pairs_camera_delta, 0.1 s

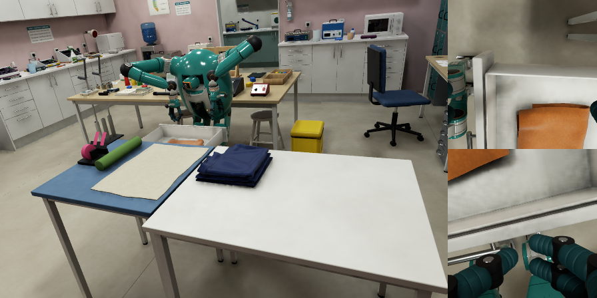R -327 -207 2141, 10 91 40, -83 -14 53, 9, tips 0 -12 144, 12 14 145, -12 13 146. L -42 -217 1904, 10 91 41, -37 42 -83, 120, tips 0 69 146, 12 -68 147, -12 -68 147. Base. Camera 1476, -10 -90 -41

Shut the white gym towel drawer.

R: position x=+12 y=+8 z=+29 rotation rx=-0.3 ry=-6.9 rz=-3.0 grip=-3 thumb thumb_x=+0 thumb_y=+1 thumb_z=+2 index index_x=+0 index_y=-2 index_z=+1 middle middle_x=+0 middle_y=-2 middle_z=+1 | L: position x=+11 y=-3 z=+0 rotation rx=+0.0 ry=+0.0 rz=-0.1 grip=+6 thumb thumb_x=+0 thumb_y=+6 thumb_z=+0 index index_x=+0 index_y=-6 index_z=+0 middle middle_x=+0 middle_y=-6 middle_z=+0 | base forward=+0 left=+0 turn_left=+0.0
